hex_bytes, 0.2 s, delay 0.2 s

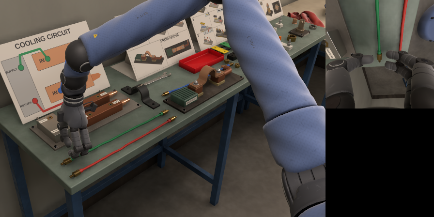R -261 808 931, -10 99 -10, 63 -1 -78, 28, tips 0 -26 158, 15 24 160, -15 24 160. Base. Camera 856, 3 56 83, 100 -5 0

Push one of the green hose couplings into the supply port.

80780283C800800800D1F800800800800800800800800800800800800
